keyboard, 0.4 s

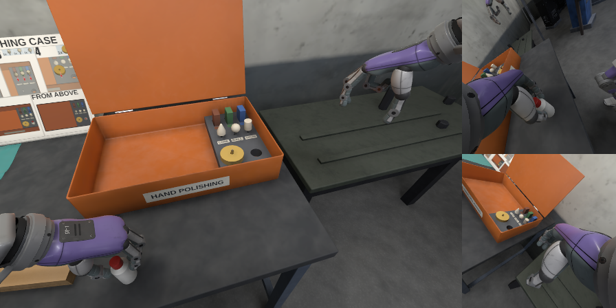R 282 241 389, 0 100 0, -64 0 77, 73, tips 15 3 124, 23 91 125, 6 91 126, -10 40 66. L -194 401 135, 0 100 0, -86 0 -50, 25, tips 15 -25 125, 24 -65 126, 6 -65 126, -10 -40 66. Base. Head -12 44. Camera 453, 0 69 72, 100 0 0

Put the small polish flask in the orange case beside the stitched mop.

L> x18 thumb 2 -17 -3 index -1 7 -2 middle 0 5 -3 ring 0 0 -2
